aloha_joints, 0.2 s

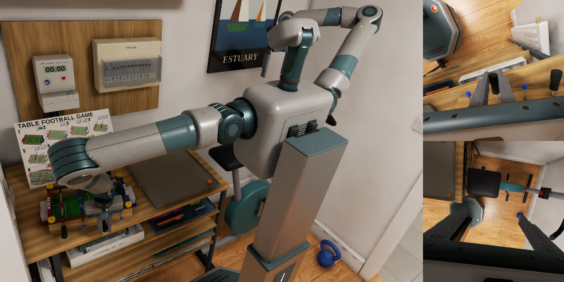R joints -15 131 22 117 127 -75 35, 462 -386 1377, 0 0 -100, 0 -100 0, 128. L joints -9 91 -46 117 -128 37 -145, 301 542 890, 11 -2 -99, 19 98 0, 20. Torso joints 916. Base. Camera -569 806 1903, 65 -54 -53, -57 -81 14
[-0.156, 1.580, -0.809, 2.039, -2.235, 0.643, -2.533, 0.16, -0.258, 2.279, 0.382, 2.039, 2.212, -1.316, 0.615, 1.00, 0.916, 0.000, 0.000, 0.000]

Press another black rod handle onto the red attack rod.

[-0.143, 1.566, -0.797, 2.031, -2.210, 0.669, -2.560, 0.00, -0.259, 2.280, 0.382, 2.038, 2.212, -1.316, 0.615, 1.00, 0.916, 0.000, 0.000, 0.000]
